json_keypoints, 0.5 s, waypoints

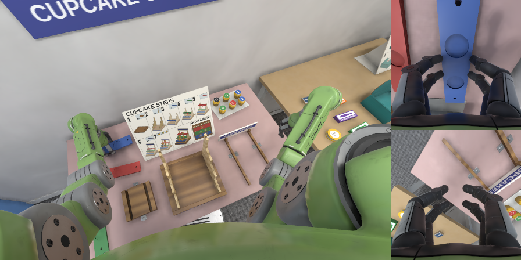R 375 -494 200, 0 0 -100, 55 84 0, 26, tips 18 -21 146, 18 21 147, -18 21 147, -18 -21 147. L 531 388 38, 0 0 -100, 96 29 0, 49, tips 19 33 146, 18 -32 146, -18 -32 146, -18 33 146. Base. Camera 97 -12 894, 47 -8 -88, -17 -98 0
{"right": {"points": [374.7, -494.5, 320.2, 362.1, -513.7, 200.2, 387.2, -475.1, 200.2], "thumb": [18.4, -21.1, 146.3], "index": [18.4, 20.9, 146.7], "middle": [-18.4, 20.9, 146.7], "ring": [-18.4, -20.9, 146.7]}, "left": {"points": [531.1, 388.3, 158.4, 564.3, 398.2, 38.5, 498.5, 378.2, 38.4], "thumb": [18.6, 32.7, 145.8], "index": [18.4, -32.1, 145.8], "middle": [-18.4, -32.2, 145.8], "ring": [-18.4, 32.6, 145.8]}, "base": [0.0, 0.0, 0.000]}

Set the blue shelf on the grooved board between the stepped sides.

{"right": {"points": [374.9, -494.2, 320.2, 362.1, -513.6, 200.2, 387.4, -474.8, 200.2], "index": [18.4, 21.3, 146.8], "middle": [-18.4, 21.3, 146.8], "ring": [-18.4, -21.3, 146.8]}, "left": {"points": [476.3, 370.0, 276.9, 502.9, 375.3, 156.9, 450.1, 364.4, 156.8], "thumb": [18.5, -4.8, 130.1], "index": [18.4, 19.5, 118.0], "middle": [-18.4, 20.2, 118.1], "ring": [-18.4, -18.5, 119.7]}, "base": [0.1, 0.0, 0.000]}
